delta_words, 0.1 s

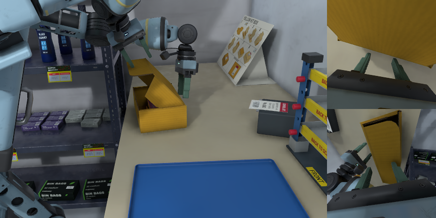R -90 232 968, 37 89 28, -89 42 -17, 56. L 55 375 1004, -11 98 -19, -21 17 96, 60. Base. Camera 454, -2 40 92, 100 5 0

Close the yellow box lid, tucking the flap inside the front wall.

R down 12 away 2 tipaway 0 close 1 L left 6 down 2 tipaway 0 B500500500
